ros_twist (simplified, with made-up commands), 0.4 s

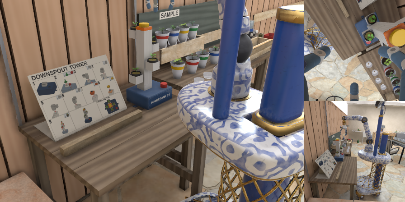R 497 52 518, 0 1 -100, 74 -67 0, 96, tips 0 -56 147, 48 28 147, -48 28 147. Base. Camera -640 733 710, 78 -44 -45, -49 -87 0

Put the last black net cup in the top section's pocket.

finished: true
